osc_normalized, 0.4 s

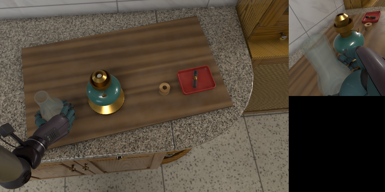R 528 -82 136, 80 15 -58, 19 -98 0, 68, tips 16 4 124, 21 86 125, 4 87 125, -13 85 122, -28 83 109. Camera 201 -293 893, 37 -10 -92, -22 -98 2

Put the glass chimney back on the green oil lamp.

[0.054, -0.206, 0.525, 0.005, -0.002, -0.097, -0.10, 0.000, 0.000, 0.000, 0.000, 0.000, 0.000, 0.000, 0.000, 0.000, 0.000, 0.000, 0.000, 0.000, 0.000, 0.000]
